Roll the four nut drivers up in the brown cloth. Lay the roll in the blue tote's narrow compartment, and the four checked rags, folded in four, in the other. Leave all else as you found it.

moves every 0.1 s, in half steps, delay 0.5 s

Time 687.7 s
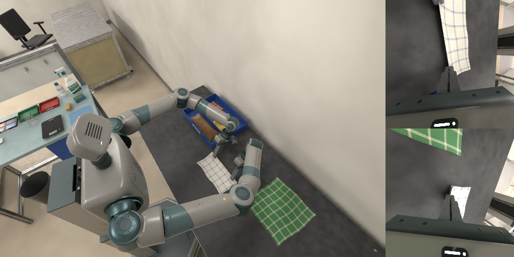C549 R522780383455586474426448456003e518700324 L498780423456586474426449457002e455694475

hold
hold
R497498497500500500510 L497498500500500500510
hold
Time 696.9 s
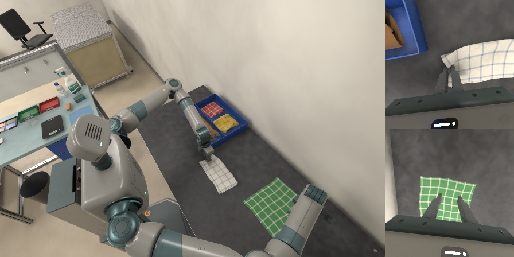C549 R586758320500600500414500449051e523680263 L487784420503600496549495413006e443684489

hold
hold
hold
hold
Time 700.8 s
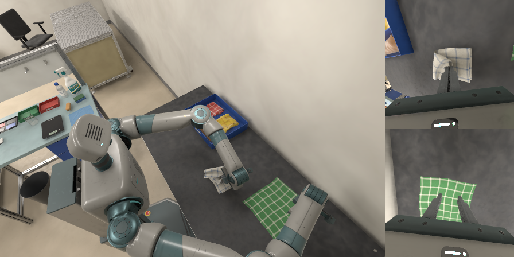C549 R586758320500600500414500449051e523679263 L510774382476587542542549423002e484681418

L507510485
L506508486
L504504490
L500502494
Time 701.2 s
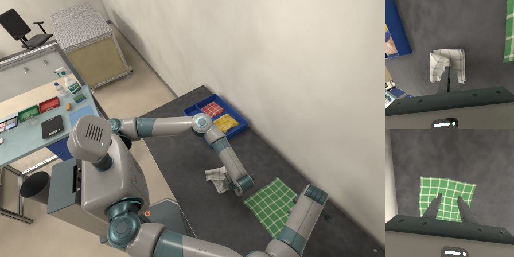C549 R586758320500600500414500449051e523679263 L512777377473585545540553425002e484685409

hold
hold
hold
L499498501
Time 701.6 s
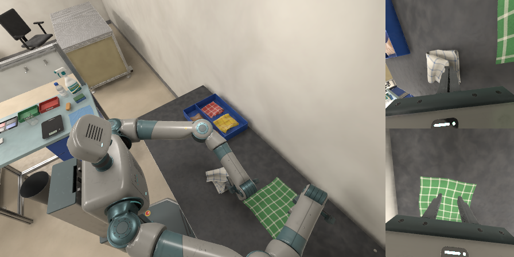C549 R586758320500600500414500449051e523679263 L514779374472584547540554426002e484688404

hold
L496494504
L491492508499500499500
L490486515496500499500
L488484520493500496500
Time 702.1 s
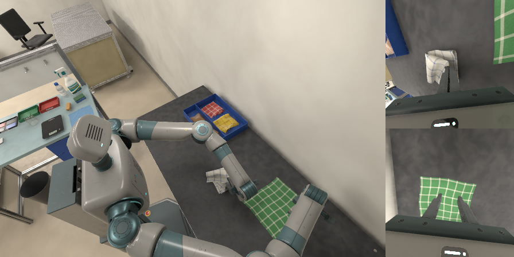C549 R586758320500600500414500449051e523679263 L514779374473584547540554426002e484688404

L486480525492500494500
L481478527490500496500e498472558
L480476528490498496500
L480474531490498496500
L478476532489498494500
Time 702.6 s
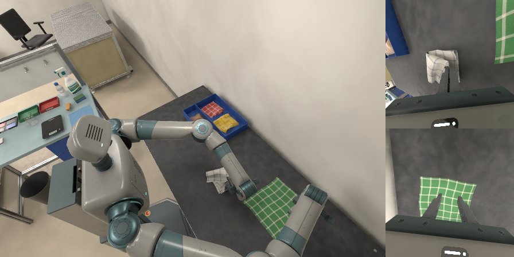C549 R586758320500600500414500449051e523679263 L513778375474585546540553425002e484686408

L478474535490498493500
L478476535487498493500
L476478535487498493500
L476480538487498493500
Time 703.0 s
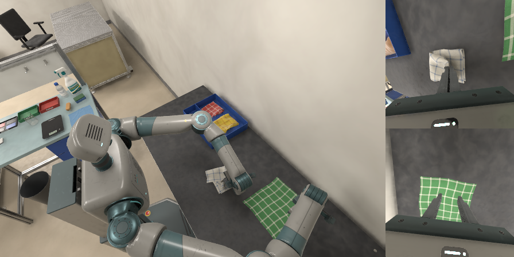C549 R586758320500600500414500449051e523679263 L511774379476588541542547422002e484681419

L474482539487498493500
L474484539485500493500
L475484541485500493500e471484579
L474486542483500491500e467484577
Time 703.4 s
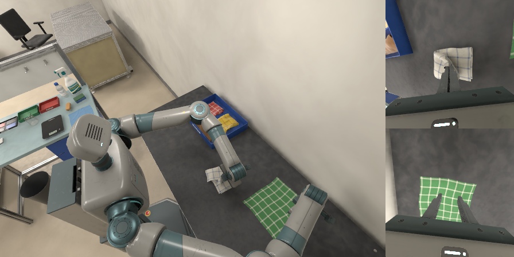C549 R586758320500600500414500449051e523679263 L508771385480592535545540420002e481676432

L474486542483500491500
L473490541483500491500
L474494542483500491500
L473500544483500491500
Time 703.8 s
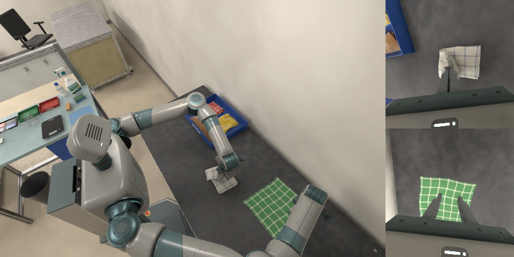C549 R586758320500600500414500449051e523679263 L503768392485595526547530417002e476674446

L473504544483500491500
L473508541483500491500
L474512539483498491500
L475516541482500490500
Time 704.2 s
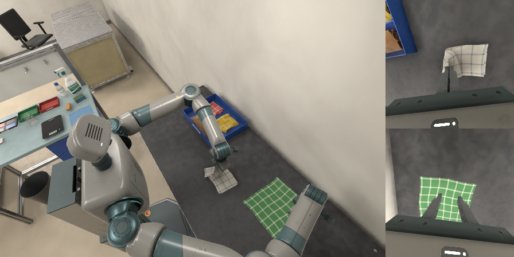C549 R586758320500600500414500449051e523679263 L499766399490598518548520415002e469671460

L476518538482500490500
L478518535483500488500
L480518531485500490500
L483520528485500490500e444516549
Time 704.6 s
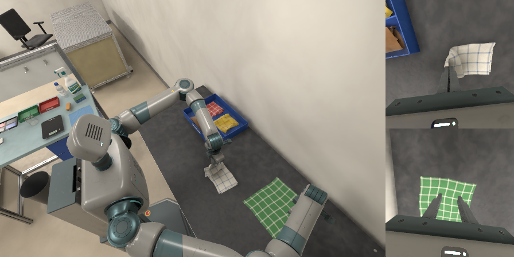C549 R586758320500600500414500449051e523679263 L495767406495600508549509413002e460673473

L484522524486500491500e449520542
L487524521486500491500e451524536
L487524518487500493500e453524535
L488526517486500491500
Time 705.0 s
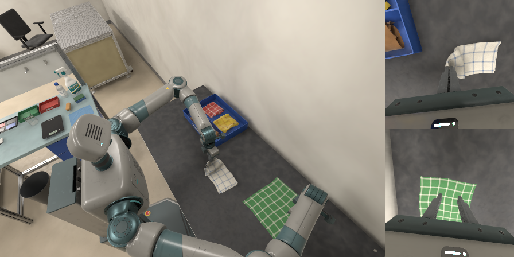C549 R586758320500600500414500449051e523679263 L491770412502600498549498413002e449677485

L488526517486500491500
L489524514486500491500
L491520511487500493500
L493514507490500496500
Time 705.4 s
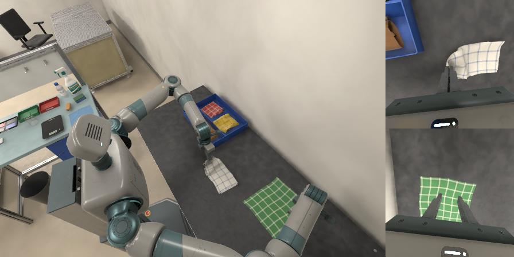C549 R586758320500600500414500449051e523679263 L489774416507599490549488414002e440680491

L496510507493500496500
L497506503
hold
hold
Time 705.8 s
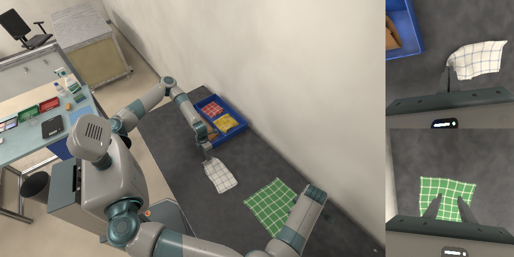C549 R586758320500600500414500449051e523679263 L488779419511598482548478415002e432685496

hold
L497498500499500499510
L497498500496500499516
hold
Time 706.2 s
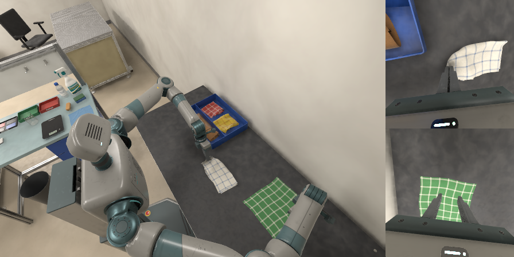C549 R586758320500600500414500449051e523679263 L487781420514597478547474416002e429686498

hold
hold
R497498500 L499498501
R491498506 L496498507
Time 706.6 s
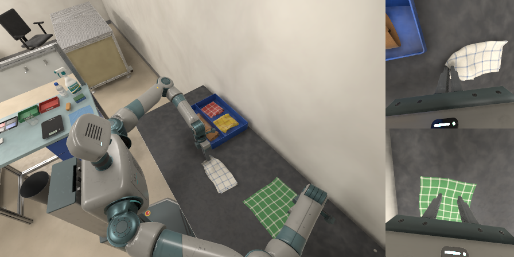C549 R586758320500600500414500449051e523679263 L487781420514596477547473416018e428686498

R483498514 L491498514503500500503
R474498525 L484496524
R466496534 L480494528504500501500
R459498541 L481492527506500503500
R453498546500500500497 L487490518507502504503
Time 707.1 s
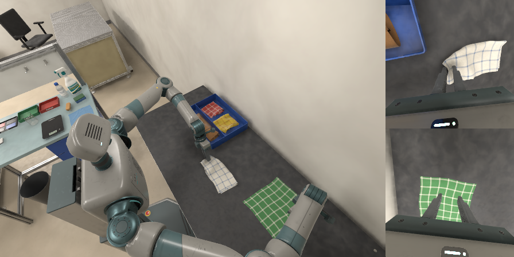C549 R586758321500600500414500449051e523679263 L487781420514596476547472416018e427686498

R444500555 L494482511510506504500
R438502563 L500474506513512504500
R433506569 L503464503516520504500
R433508569 L506462503517526506504e544458479
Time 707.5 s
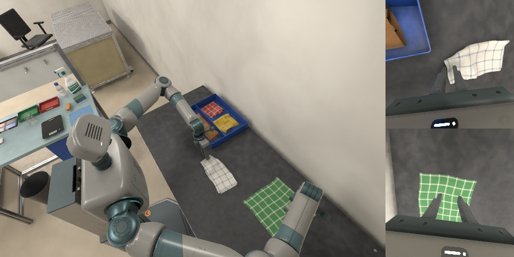C549 R581758325500600500414500449051e523679263 L485780424514597478547474416021e424685500

R431508567 L507466504517532503500
R430510568500500500496 L508474503514536503500
R427512571e508508540 L511484500511540500500
R426514575e508510545 L513490499510542502500
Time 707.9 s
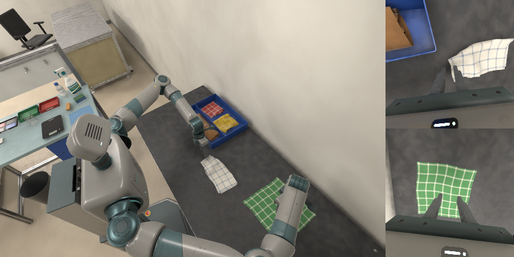C549 R572758334500600500414500449048e523680265 L484777426511598483544480413024e427682499

R428514573e509508552 L514496500507542501500
R428514573e508512554 L514498497507544501503
R431514567e506514552 L514500497506544500500
R434514564501502501497e505514551 L516498496504544499504
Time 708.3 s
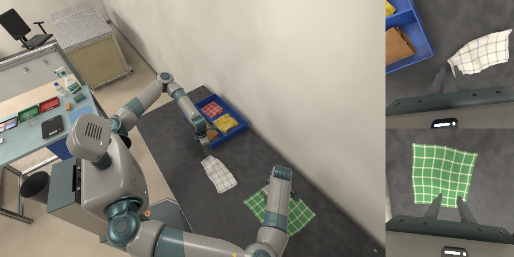C549 R559760348500600500414500449044e524682270 L486772427506599491524490403028e433676496

R439514557 L516498496504544499500
R444512555 L517498495503544500500
R448512550500500503500 L516500493504544501500
R451512548 L516500493503544500500
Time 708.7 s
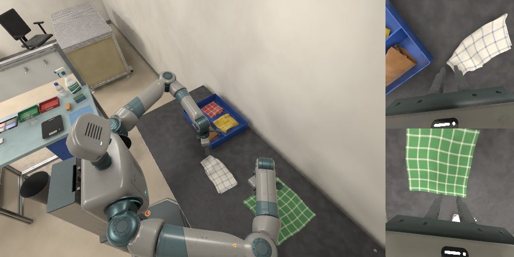C549 R548763359500600500414500449044e526683279 L488772427503600494502494400031e438674493

R454514542499502501500 L516500493503542500500
R459514538499502501497 L516500493503542500503
R463512534 L514498492503544500500e526496481
R466512531 L514500492503544500500e523494480
